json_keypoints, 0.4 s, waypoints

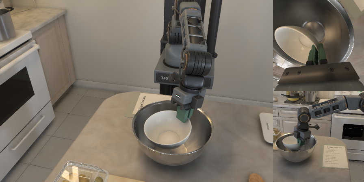R 654 93 132, 14 -12 -98, -76 63 -18, 6. Camera 1308 131 659, -80 -24 -55, -26 96 -3
{"arm": {"points": [637.2, 107.6, 249.6, 663.5, 84.9, 134.0, 643.6, 101.3, 129.2]}}

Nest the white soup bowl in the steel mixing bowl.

{"arm": {"points": [640.9, 103.1, 210.5, 659.9, 86.4, 92.8, 644.6, 99.1, 90.2]}}
